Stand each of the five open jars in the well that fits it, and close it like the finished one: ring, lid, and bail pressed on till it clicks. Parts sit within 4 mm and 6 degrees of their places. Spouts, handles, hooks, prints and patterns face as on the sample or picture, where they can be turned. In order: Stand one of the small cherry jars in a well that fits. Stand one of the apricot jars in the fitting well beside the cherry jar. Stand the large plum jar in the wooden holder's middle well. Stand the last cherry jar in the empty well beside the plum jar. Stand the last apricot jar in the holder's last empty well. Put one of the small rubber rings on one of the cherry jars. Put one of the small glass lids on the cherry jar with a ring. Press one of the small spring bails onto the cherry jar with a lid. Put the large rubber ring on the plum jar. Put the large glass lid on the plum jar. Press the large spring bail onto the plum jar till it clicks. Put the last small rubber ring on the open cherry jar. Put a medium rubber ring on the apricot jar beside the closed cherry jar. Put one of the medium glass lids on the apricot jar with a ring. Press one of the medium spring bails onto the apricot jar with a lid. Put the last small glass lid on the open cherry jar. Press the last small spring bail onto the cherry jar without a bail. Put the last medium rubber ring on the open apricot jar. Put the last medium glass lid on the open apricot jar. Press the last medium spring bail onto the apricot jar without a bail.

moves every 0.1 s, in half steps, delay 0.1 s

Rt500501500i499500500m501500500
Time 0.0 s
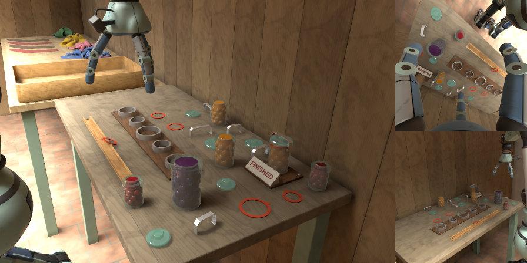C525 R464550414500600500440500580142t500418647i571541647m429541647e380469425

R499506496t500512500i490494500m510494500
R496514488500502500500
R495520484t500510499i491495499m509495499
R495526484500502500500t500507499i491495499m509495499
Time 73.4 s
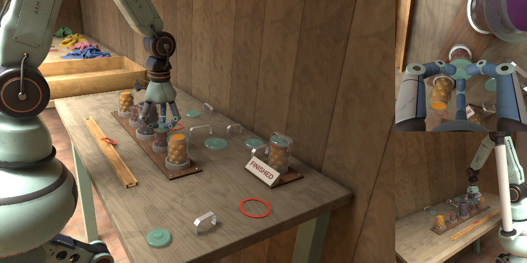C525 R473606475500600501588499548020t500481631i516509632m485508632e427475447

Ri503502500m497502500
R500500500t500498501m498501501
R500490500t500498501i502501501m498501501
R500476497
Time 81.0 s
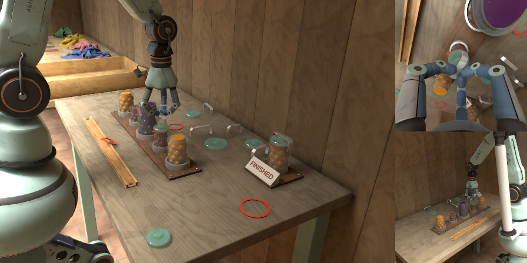C525 R474597476500600500587500549007t500482633i507504633m493505633e422472443

R503518498
R502520499
R500518500
R500518500
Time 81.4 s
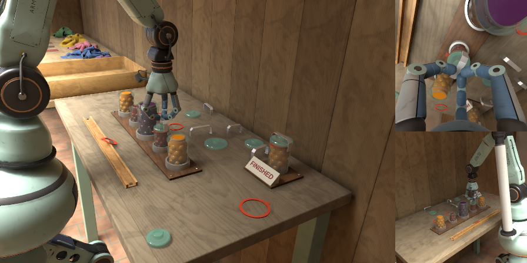C525 R475600476500600500588500548007t500482633i507504633m493505633e424474445

R500516500
R500514500
R500512500
R500512500
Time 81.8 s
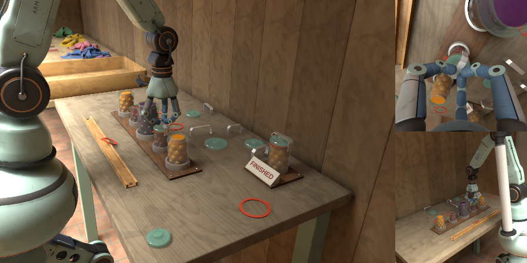C525 R475603476500600500588500548007t500482633i507505633m493505633e426474446

R500514500
R500518500
R500522500
R500524500
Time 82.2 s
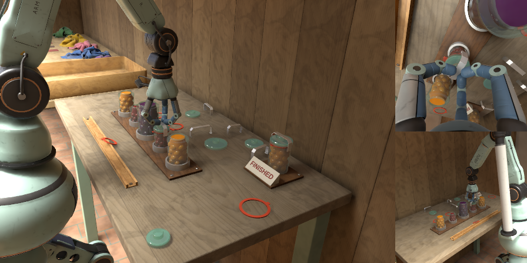C525 R475604476500600500588500548007t500482631i507505631m493505631e427475446

hold
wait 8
R500514500
R500506500t500503501i498498500m502498500
R500504500t500499501i506503501m494503501
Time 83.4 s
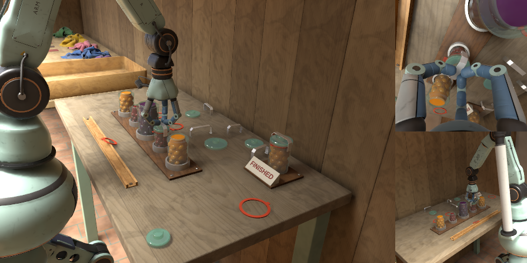C525 R475604476500600500588500548007t500482631i507504631m493505631e427475447

R500502500t500495501i512507501m488506501
R500500500t500494501i514507501m486507501
Rt500494502i512506501m488506501
R498498501t500495503i505503501m495503501
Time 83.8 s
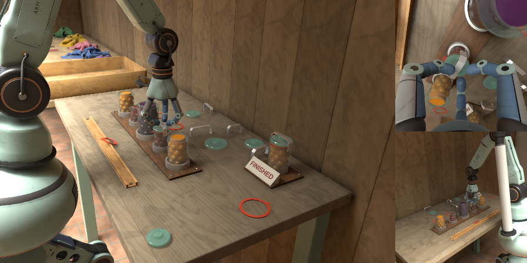C525 R475604476500600500588500548026t500479631i518510632m482510632e427475446

R500496500t500496502
R500490500
R502482499t500505500i496497500m504497500
R507466492500506500500t500505499i498498499m502498499
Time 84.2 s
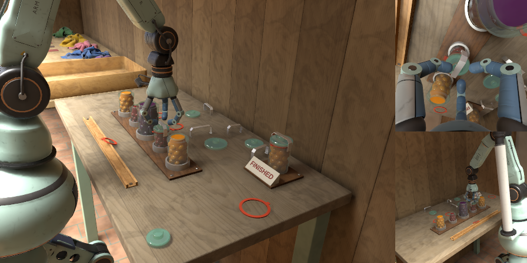C525 R475602476500600500588500548032t500475633i520512633m480512633e425474445

R516458481500512500500t500506497i496497497m504497497
R537466457500520500500t500500499i499500499m501500499
R559482433500528500500t500501499i496498499m503498499
R568498421500534500500t500498501i500500501m500500501
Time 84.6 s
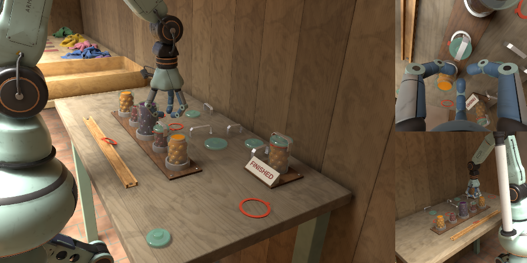C525 R480595469500600500592500538024t500480631i517510631m483510631e422473443

R570508420500536500500t500502499i497499499m503499499
R570514420499538498500t500500501i500500501m500500501
R570520420497540500500t500502499i497498499m503499499
R570522420497542500500t500500501i500500501m500500501
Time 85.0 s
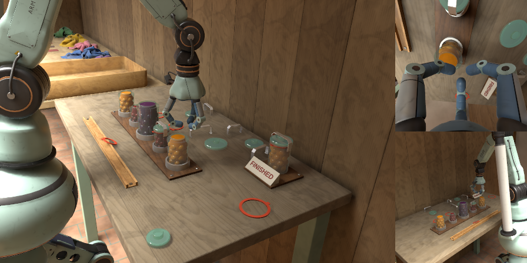C525 R495597452500600501599500511022t500480632i516509631m484509631e430475441

R570524420499542498500t500503499i497498499m503498499
R568522421499542498500t500500501i502501501m499501501
R568522421499542498500i502501501
R570524420499542498500
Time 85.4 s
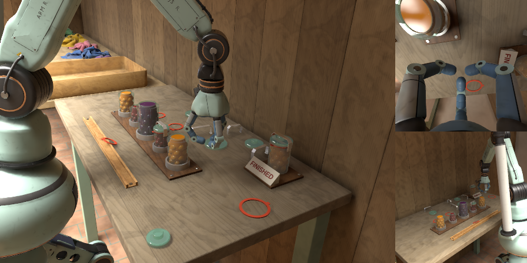C525 R510602434499600501598501480019t500482632i515508631m485509631e443481437

R568524421499542498500
R570524420499542498500m499500501
R568526421499540498500
R566530425499536498500
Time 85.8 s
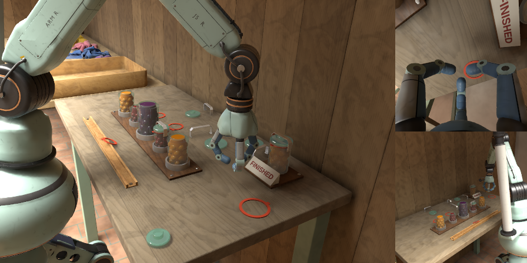C525 R525607417500600501587501451022t500481632i516509632m484510632e456489430

R566536425499536498500
R559544433499532498500
R551552441499528498500
R532550466499518498500
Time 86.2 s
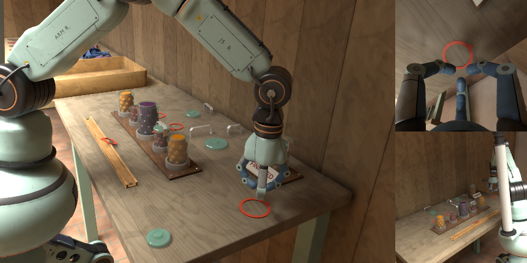C525 R539615401499600500571501430022t500481632i516509632m484509633e468502422

R513542488499508498500
R503522498
hold
hold
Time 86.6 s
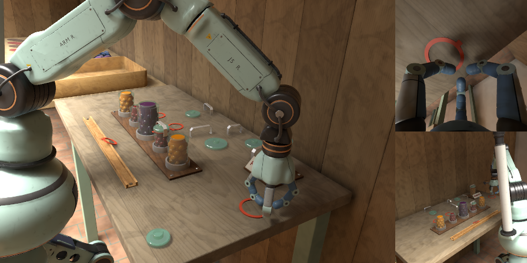C525 R542623398500600500567500426022t500481632i516509632m484509633e474509418

R500510503500502500500
R501520502
R500522500
R500518500
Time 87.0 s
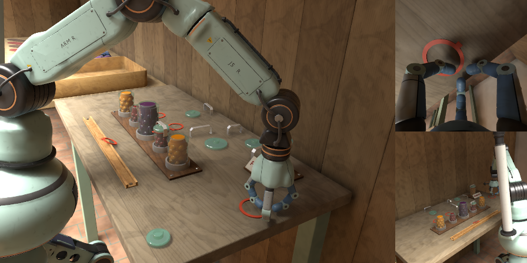C525 R542625398500600500566500425022t500481632i516509632m484509633e474510418

R500512500
R500508500t500505500i496498500m505497500
R500506500
Rt500505500i496498500
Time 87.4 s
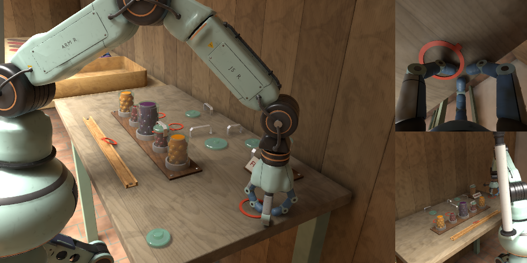C525 R542628398500600500566500425018t500483632i515509632m486508633e475512418

Rt500504500i496498500m504498500
Rt500504500i496498500m504498500
Rt500504500i496498500m504498500
Rt500499500i496498500m500500501
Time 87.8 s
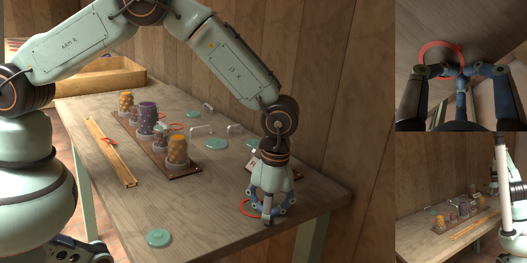C525 R542628398500600500566500425008t500488632i510506632m490506633e475512418

R500504500t500500499i499499499m501499499
Rt500502498i497498497m504497497
R500500500t500504498i497498497m504497497
R498486501500496500500
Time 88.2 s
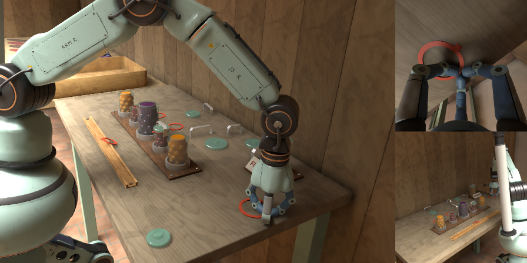C525 R542628398500600500566500425006t500488632i509506632m491506632e475512418

R498464501500490500500
R492436509500476500500
R484414519500462500500i498497498
R469410536500450500500
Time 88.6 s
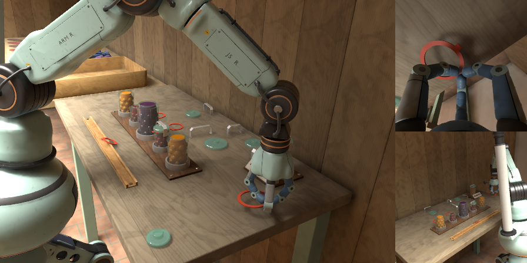C525 R540615400500600500578500437006t500488632i509506632m492506632e470504420

R459416551500444500500
R448432564498440501500
R440444573498438501500
R435462577498438501500
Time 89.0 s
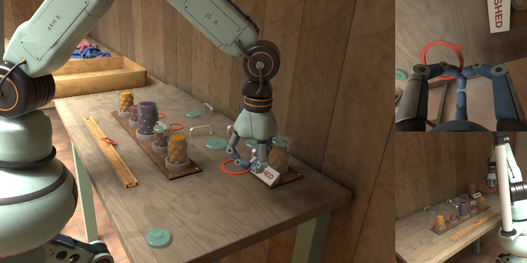C525 R529600413501600499597499477006t500488632i509506632m492506632e457490428

R430470583498432501500
R431478585498430501500m502496498
R431482585498430501500
R429484586500430503500
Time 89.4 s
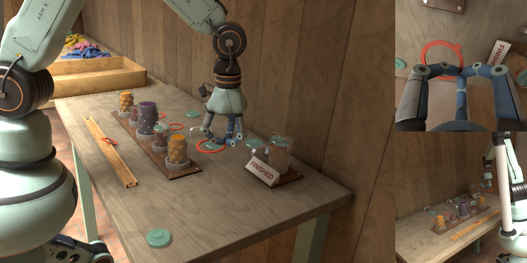C525 R516595429502600498598498521006t500488633i509506632m492506632e446482434

R429484586500428503500
R430484583498428501500
R430484583498428501500
R429484586498426504500
